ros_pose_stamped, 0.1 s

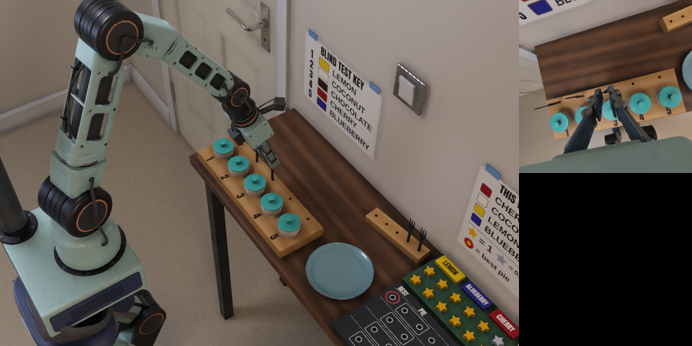R 511 40 937, 35 -1 -94, -2 -100 1, 15. Base. Camera -136 -929 2164, 36 57 -74, 83 -56 -2
pose: {position: {x: 0.5113, y: 0.0403, z: 0.9367}, orientation: {x: 0.984, y: -0.008, z: 0.176, w: 0.004}}
gripper: {position: 0.0153}
base: {forward: 0.0000, left: 0.0000, turn_left: 0.000}

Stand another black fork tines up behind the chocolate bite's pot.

pose: {position: {x: 0.5133, y: 0.0398, z: 0.9327}, orientation: {x: 0.984, y: -0.008, z: 0.177, w: 0.004}}
gripper: {position: 0.0107}
